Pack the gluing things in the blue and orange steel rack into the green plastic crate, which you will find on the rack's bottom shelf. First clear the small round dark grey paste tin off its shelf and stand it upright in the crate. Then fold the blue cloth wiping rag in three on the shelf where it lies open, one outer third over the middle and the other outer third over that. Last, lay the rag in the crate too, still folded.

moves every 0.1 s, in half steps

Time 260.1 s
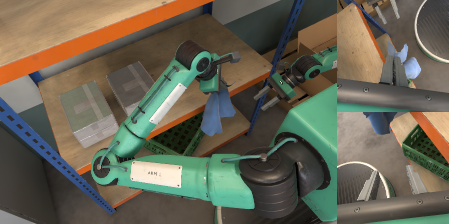C554 R577701400427563474474509596050e706649433 L534653384548584525484536408003e450656316

L496496503517528511500
L496498503517526511500
L497498501515524510500
L497498501511518508500
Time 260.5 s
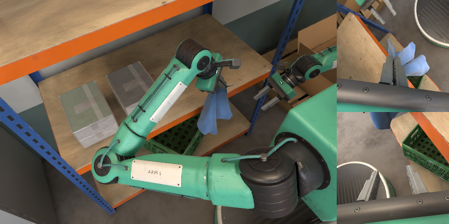C554 R577701400427563474474509596050e706649433 L533653384547585525465544418003e450656318

L497498501508512507500
L498498499505506503500
hold
hold
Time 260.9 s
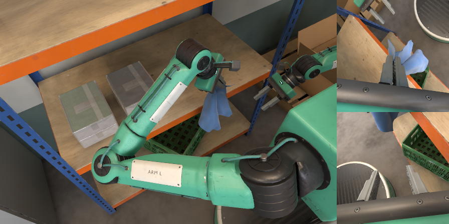C554 R577701400427563474474509596050e706649433 L533653384546585526461546420003e450656318

hold
hold
hold
L501498498
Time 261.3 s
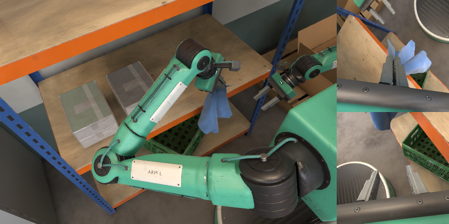C554 R577701400427563474474509596050e706649433 L533653384546585526461546420003e450656318

hold
hold
hold
hold
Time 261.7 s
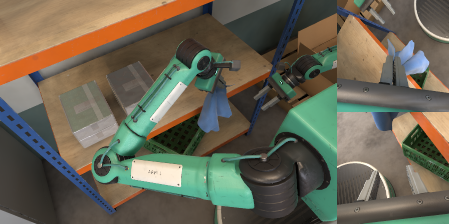C554 R577701400427563474474509596050e706649433 L533653384546585526461546420003e450656318

hold
hold
hold
hold
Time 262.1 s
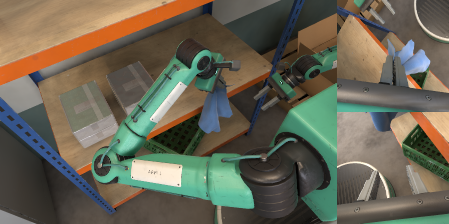C554 R577701400427563474474509596050e706649433 L533653384546585526461546420003e450656318

hold
hold
hold
hold
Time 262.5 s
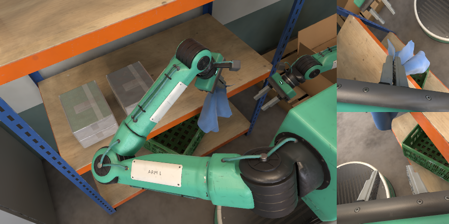C554 R577701400427563474474509596050e706649433 L533653384546585526461546420003e450656318

hold
hold
hold
hold
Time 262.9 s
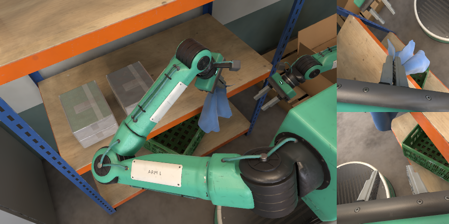C554 R577701400427563474474509596050e706649433 L533653384546585526461546420003e450656318

hold
hold
L504498497500492500500
L505498496500482500500
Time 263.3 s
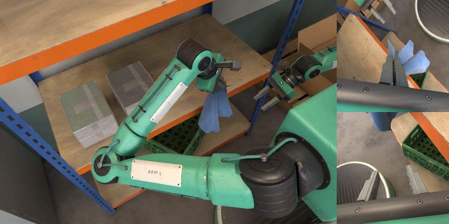C554 R577701400427563474474509596050e706649433 L533653384545585527463546419003e450656318

L506498497500472500500
L507498495500466500500
L507498495502466501500
L507500495502464501500
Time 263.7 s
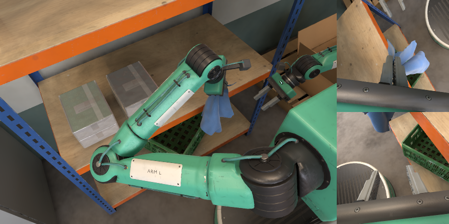C554 R577701400427563474474509596050e706649433 L534653384536585538485546413003e449655318

L507500495500464500500
L507498492500464500500
L506498494500464500500
L505498496498468499500
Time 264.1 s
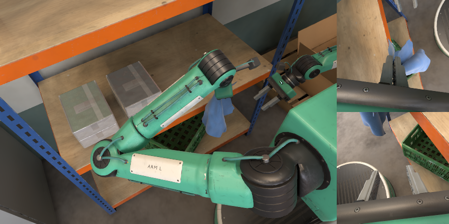C554 R577701400427563474474509596050e706649433 L536653383525585547509546412003e450653321

L504498500498478499500
hold
hold
L499498497
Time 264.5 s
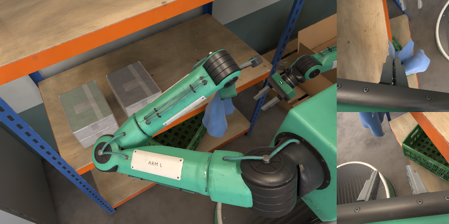C554 R577701400427563474474509596050e706649433 L536653383522585548515545412003e451652324

hold
hold
hold
hold
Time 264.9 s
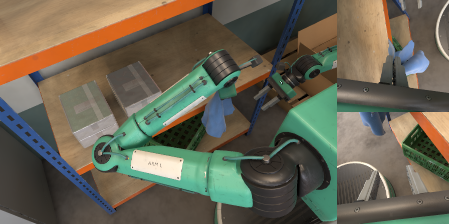C554 R577701400427563474474509596050e706649433 L536653383522585548515545412003e451652324

hold
hold
hold
hold
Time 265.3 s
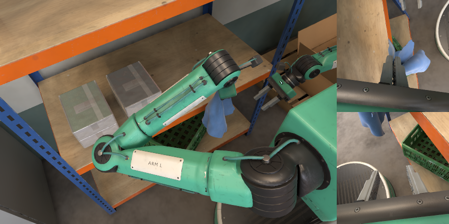C554 R577701400427563474474509596050e706649433 L536653383522585548514545412003e451652324

hold
hold
hold
hold
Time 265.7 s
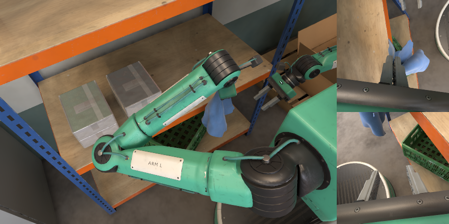C554 R577701400427563474474509596050e706649433 L536653383522585548514545412003e451652324

hold
hold
hold
hold
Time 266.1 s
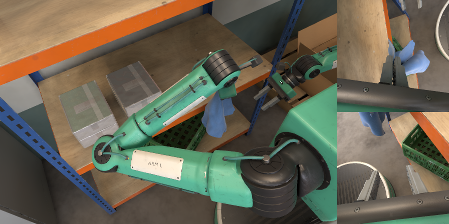C554 R577701400427563474474509596050e706649433 L536653383522585548514545412003e451652324

hold
hold
hold
hold
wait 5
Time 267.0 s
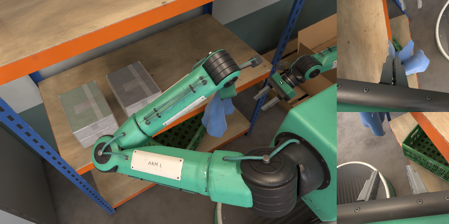C554 R577701400427563474474509596050e706649433 L536653383522585548514545412003e451652324

R479484489501498503497
R455468478503496506494
R443458471505496507500
R439456469505496507500
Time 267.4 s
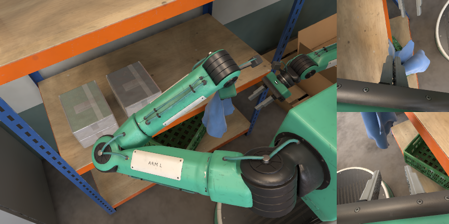C554 R570696396425561474472506596044e698652437 L536653383522585548514545412003e451652324

R438454468505496507500
R439456469505496507496
R448462474503498506500
R459470480503498506500e447506519
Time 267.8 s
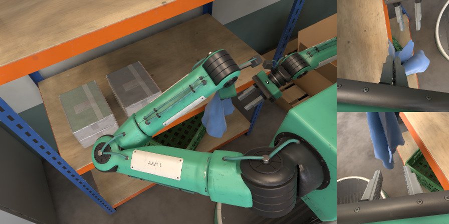C554 R556686389423558474469502595040e683658442 L536653383522585548514545412003e451652324

R479482489e469500511
hold
R501498498
hold
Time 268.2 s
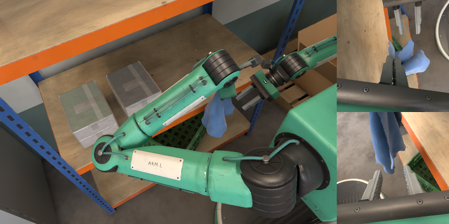C554 R554685389423558474468501595040e679658444 L536653383522585548514545412003e451652324

R499500497500500500497
R492508493
R481516489
R474520488
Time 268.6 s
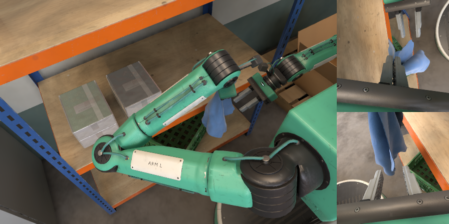C554 R551687387423558474468501595037e677660444 L536653383522585548514545412003e451652324

R474520488
R477518488
R477516488500500500497
R486510492
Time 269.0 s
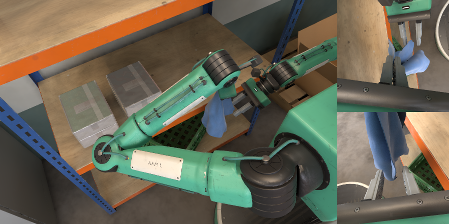C554 R547691385423558473468501595034e670665443 L536653383522585548514545412003e451652324

hold
hold
R501498498500500500466
hold
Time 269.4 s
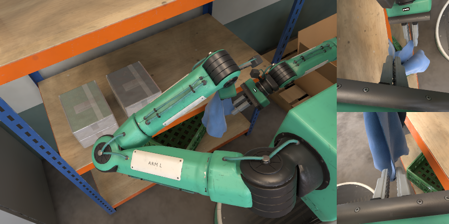C554 R546691385423558473468501595003e669666443 L536653383522585548514546412003e451652324

hold
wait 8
R503498499
hold
R501498498
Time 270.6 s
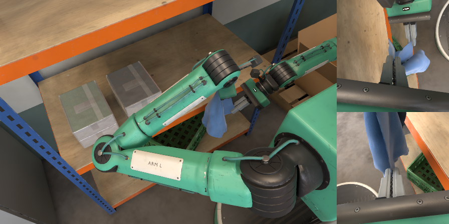C554 R546691385423558473468501595002e670665443 L536653383522585548515545412003e451652324

hold
R503498499 L501498498500498500500
R514488508506498494500 L499502502495494497500
R526478519510496485500 L500508504489490494500
R532470529513494480500 L499512506487486491500
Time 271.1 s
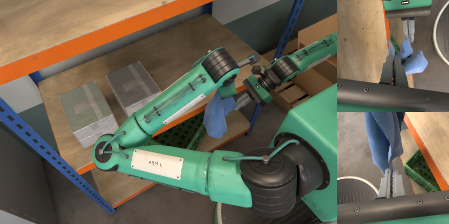C554 R549689387426563475467499594002e670660445 L536654384522586545519542411003e451652325

R536466531514492478500 L498516508485484490500
R535460533515492476500 L496518507482484490500
R534460534516494475500 L498522508482484490500
R532460533516494475500 L498524508484482491500
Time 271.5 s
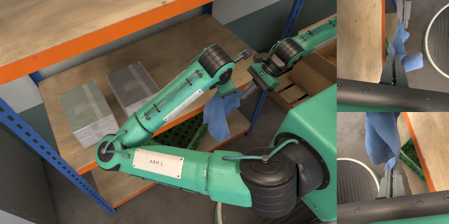C554 R557680395441578480461495592002e670644450 L535659386524590536534527410003e452654326

R529458534516492475500 L498526508485482490500
R528456533516492475500 L501530507483484489500
R526456532516492475500e482432508 L501534507483484489500
R520460529514494478500 L501530507486486492500
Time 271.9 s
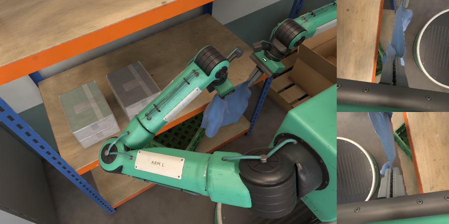C554 R563671402458590486455492589002e668630452 L535666388527592529547513413003e453659325

R514466524511496483500 L502524505488488493500
R509480512506496489500 L501512503493492496500
R505492503502498496500
L501500498
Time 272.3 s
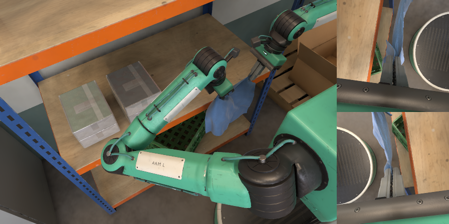C554 R564668405464593489452492587002e666624452 L534669388528592526551509414003e454661326

hold
hold
hold
hold
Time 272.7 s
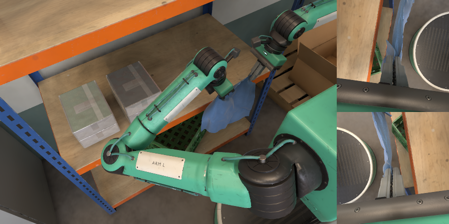C554 R564668405463592489452492588002e666624452 L535669388528592526551509414003e454661326

hold
hold
hold
hold
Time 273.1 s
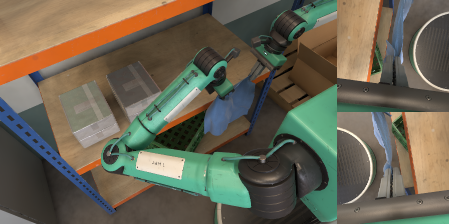C554 R564668405463592489452492588002e666624452 L535669388528592526551509414003e454661326

hold
hold
hold
hold
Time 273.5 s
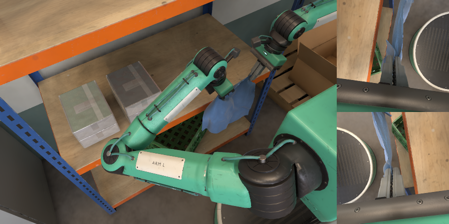C554 R564668405463592489452492588002e666624452 L535669388528592526551509414003e454661326

hold
hold
hold
hold
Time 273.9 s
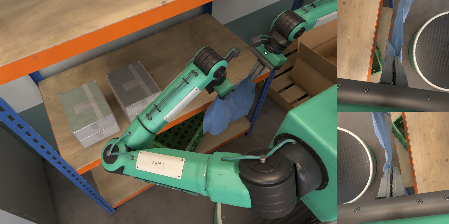C554 R564668405463592489452492588002e666624452 L535669388528592526551509414003e454661326

hold
hold
L501498498500500500527
hold
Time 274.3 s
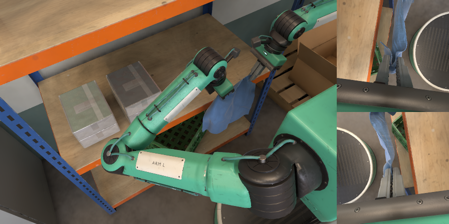C554 R564668405463592489452492588002e666624452 L535669388528592526551509414013e454661326

hold
hold
hold
hold
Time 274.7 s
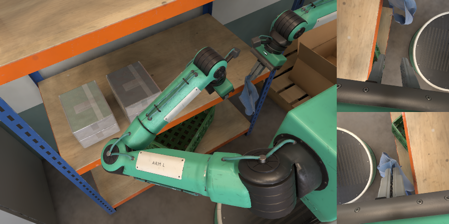C554 R564668405463592489452492588002e666624452 L535669388528592526551509414030e454661326

L499498497500500500520
R499494497 L488498489502500496500
R498486492496500503500 L474498477504498493500
R496476486495498504500 L459498462505494487500
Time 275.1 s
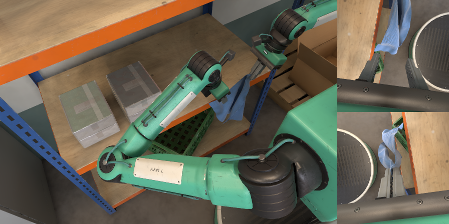C554 R564666404462592487453493588002e666624452 L531668385531591528552508415050e452661320

R496470486493498505500 L451500453507492483500
R495464484493498505500 L446506448509492480500
R493462480492498507500 L449514447509492475500
R493462480493500505500 L456530451509490475500
